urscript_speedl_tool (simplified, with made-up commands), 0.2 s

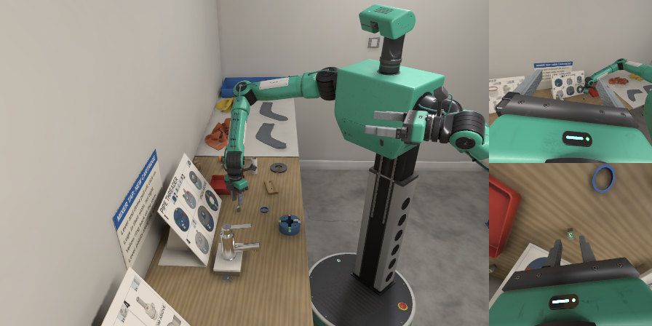R -71 986 1340, 1 100 0, 64 -1 -77, 35. L 323 408 876, -88 7 46, 46 7 88, 110. Base. Camera 1899, -2 51 86, 100 4 0

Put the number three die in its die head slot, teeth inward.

right: speedl(in_tool([0.004, -0.002, 0.055, 0.00, 0.01, -0.05]), a=5)
right: rq_move(194)
left: speedl(in_tool([0.000, 0.000, 0.000, 0.00, 0.00, 0.00]), a=5)
left: rq_move(0)
set_base([0.000, 0.000, 0.00])
